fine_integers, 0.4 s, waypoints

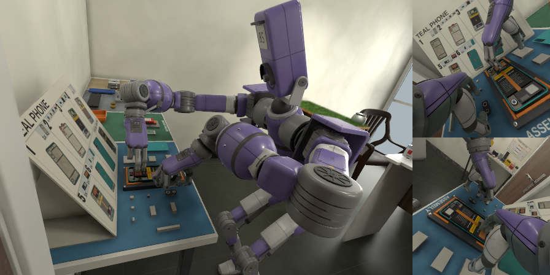R 585 -50 40, 1 -11 -99, 0 99 -11, 71, tips 15 3 124, 24 89 125, 6 89 125, -10 40 66. L 504 90 30, 3 0 -100, -100 1 -3, 25, tips 16 -19 106, 16 -74 108, 6 -44 75, -10 -40 66. Base. Camera 643 568 442, -38 -82 -42, -93 34 17
58548,-5047,4030,42,31250,-1791,7132,1502,268,12418,2383,8924,12472,633,8877,12453,-980,3992,6586,50373,8974,3039,-21948,22170,-333,2477,1604,-1926,10648,1637,-7444,10794,607,-4362,7470,-997,-4018,6643,0,0,0

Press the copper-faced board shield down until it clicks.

58579,-5332,2995,42,31293,-2456,7518,1508,277,12421,2375,9213,12578,619,9316,12566,-982,4012,6516,50536,9001,2994,-21958,22180,-314,2435,1610,-1971,10616,1618,-7402,10806,609,-4359,7512,-990,-4031,6665,6,6,1
